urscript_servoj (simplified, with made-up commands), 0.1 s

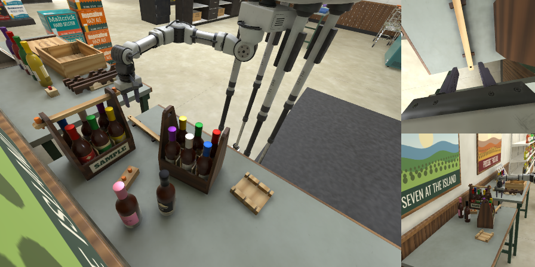R joints 53 93 -94 85 -86 87 -77, 808 -105 149, 0 0 -100, 94 33 0, 46. Torso joints 673. Base. Camera 954 661 667, -43 -58 -69, -84 53 9
servoj([0.9238, 1.6268, -1.6343, 1.4852, -1.5073, 1.5151, -1.3467])
rq_move(148)
set_torso([0.673])
set_base([0.000, 0.000, 0.0000])

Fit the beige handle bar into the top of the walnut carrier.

servoj([0.9319, 1.5622, -1.6898, 1.3810, -1.5576, 1.4550, -1.4383])
